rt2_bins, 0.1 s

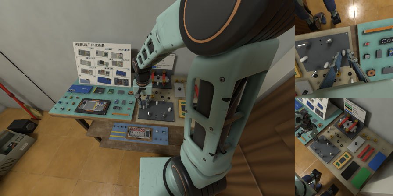R 394 159 41, 0 0 -100, 0 100 0, 23. Base. Head 0 49. Camera -2 135 559, 66 0 -75, 0 -100 0

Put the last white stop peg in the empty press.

0 138 128 133 128 128 128 213 128 128 128 128 128
